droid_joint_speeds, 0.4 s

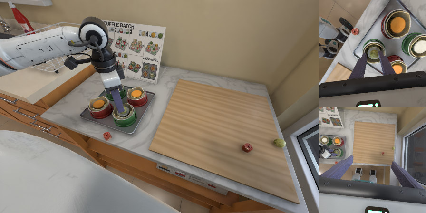R joints 155 11 -89 64 129 -115 63, 348 -51 536, 34 0 -94, 0 -100 0, 128. L joints 85 72 -77 120 -87 99 10, 376 323 100, -1 1 -100, 63 78 0, 40. Torso joints 316. Head 25 48. Camera 141 33 464, 61 28 -74, 42 -91 0

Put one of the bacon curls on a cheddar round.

[0.00, 0.00, 0.00, 0.00, 0.00, 0.00, 0.00, 0.00, 0.03, 0.17, 0.06, 0.38, 0.29, 0.32, 0.69, 0.66, 0.000, 0.00, 0.00]
